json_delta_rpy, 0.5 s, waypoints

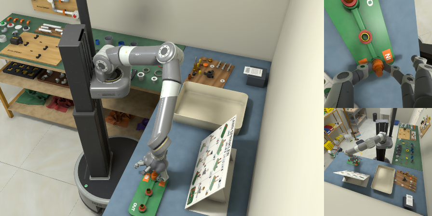R 303 -483 61, -9 8 -99, -73 67 12, 26, tips 0 -26 175, 30 98 175, 0 23 178, -30 94 176. Base. Camera 337 -1371 1413, 0 70 -71, 100 -1 0

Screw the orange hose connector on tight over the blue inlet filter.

{"arm": {"position": {"x": 0.2, "y": 0.1, "z": 0.2}, "rotation": {"roll": 0.0, "pitch": 0.0, "yaw": 9.4}, "grip": 0.22, "thumb": {"thumb_x": 0.0, "thumb_y": -4.8, "thumb_z": 0.1}, "index": {"index_x": 0.0, "index_y": 0.1, "index_z": 0.0}, "middle": {"middle_x": 0.0, "middle_y": 3.6, "middle_z": 0.2}, "ring": {"ring_x": 0.0, "ring_y": -0.1, "ring_z": 0.0}}}
